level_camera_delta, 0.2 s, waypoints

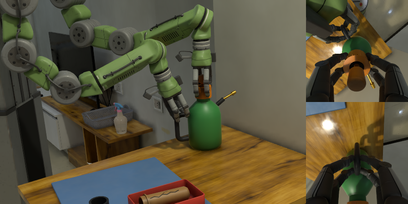R 63 449 1384, 32 94 10, -29 0 96, 10, tips 19 -12 146, 18 14 146, -18 14 145, -18 -13 146. L 150 372 1410, 0 100 0, 24 0 97, 39, tips 19 27 146, 18 -29 146, -18 -28 146, -18 27 146. Base. Camera 580, -2 27 96, 100 8 0

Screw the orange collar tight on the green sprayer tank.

R501499500500500500490t500524487i500464478m501467481r500531483 L500501500500557500485t499473489i500537484m500537484r500465485 B500500500
